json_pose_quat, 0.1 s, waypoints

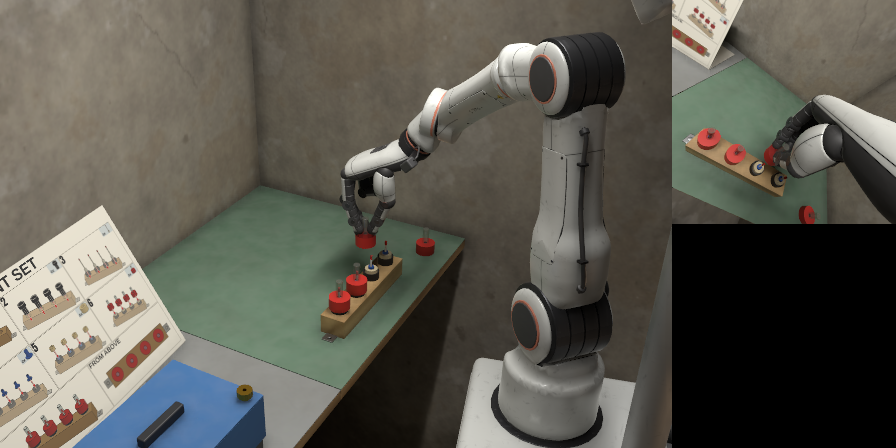R 438 -354 161, 4 -1 -100, 97 -24 4, 3, tips 21 53 176, 34 77 179, 9 77 178, -14 60 82, -31 58 75. Base. Camera 115 1012 959, 24 -84 -49, -96 -27 -1
{"arm": {"position": [0.438, -0.354, 0.161], "rotation": [0.017, 0.786, 0.618, 0.012], "gripper": 0.003, "thumb": [0.021, 0.053, 0.176], "index": [0.034, 0.077, 0.179], "middle": [0.009, 0.077, 0.178], "ring": [-0.014, 0.060, 0.082], "little": [-0.031, 0.058, 0.075]}, "base": [0.000, 0.000, 0.000]}

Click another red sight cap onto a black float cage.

{"arm": {"position": [0.422, -0.348, 0.148], "rotation": [0.009, 0.785, 0.619, 0.010], "gripper": 0.000, "thumb": [0.022, 0.058, 0.175], "index": [0.033, 0.075, 0.178], "middle": [0.009, 0.075, 0.177], "little": [-0.030, 0.058, 0.076]}, "base": [0.001, 0.000, 0.000]}
